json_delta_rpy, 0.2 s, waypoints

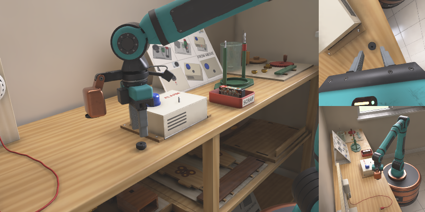R 499 210 60, 0 0 -100, -82 57 0, 46. Camera 84 771 358, 50 -80 -33, -86 -51 -6

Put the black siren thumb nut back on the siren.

{"arm": {"position": {"x": -0.2, "y": 0.5, "z": -36.0}}}
